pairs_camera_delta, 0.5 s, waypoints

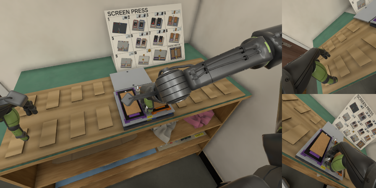R 24 53 517, 0 70 71, -32 -68 66, 8, tips 15 34 124, 24 58 125, 6 57 125, -10 43 56, -22 42 51. L -339 88 415, 0 69 72, 33 68 -66, 76, tips 15 -1 124, 24 -92 125, 7 -92 125, -10 -40 66, -22 -39 59. Base. Head -19 46. Camera 465, 0 -69 -72

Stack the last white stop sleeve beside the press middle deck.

R: position x=+0 y=+0 z=+0 rotation rx=+0.1 ry=+0.0 rz=+0.0 grip=+15 thumb thumb_x=+0 thumb_y=-6 thumb_z=+0 index index_x=+0 index_y=+8 index_z=+0 middle middle_x=+0 middle_y=+10 middle_z=+0 ring ring_x=+0 ring_y=-2 ring_z=+5 little little_x=+1 little_y=-2 little_z=+4 | L: position x=+0 y=+0 z=+0 grip=-1 thumb thumb_x=+0 thumb_y=+0 thumb_z=+0 index index_x=+0 index_y=+0 index_z=+0 middle middle_x=+0 middle_y=+0 middle_z=+0 ring ring_x=+0 ring_y=+0 ring_z=+0 little little_x=+0 little_y=+0 little_z=+0 | base forward=+0 left=+0 turn_left=+0.0
